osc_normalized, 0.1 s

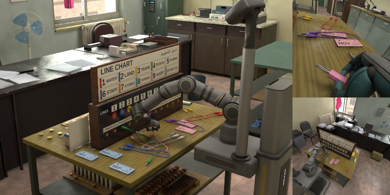R 531 50 31, 38 -33 -87, -66 -75 0, 1, tips 14 29 89, 15 49 91, 5 36 56. Base. Camera -736 1706 942, 59 -74 -32, -79 -62 -1

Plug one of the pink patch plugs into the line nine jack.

[-0.028, 0.048, 0.098, 0.008, -0.012, 0.062, 1.00, 0.000, 0.000, 0.000, 0.000, 0.000, 0.000, 0.000, 0.000, 0.000, 0.000, 0.000, 0.000]
